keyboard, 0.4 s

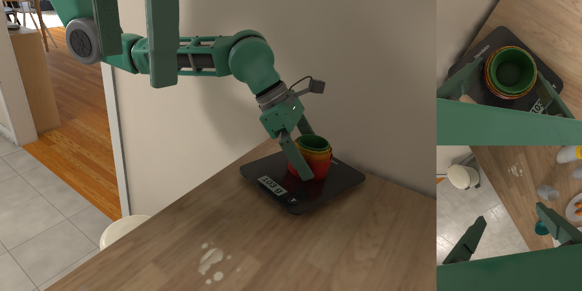R -78 84 305, 0 100 0, 62 0 -79, 104. L 208 341 536, 58 77 -27, -42 0 -91, 100. Camera 1295, 3 51 86, 100 -5 0

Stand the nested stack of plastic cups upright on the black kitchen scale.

L> a3 r4 w1 z3
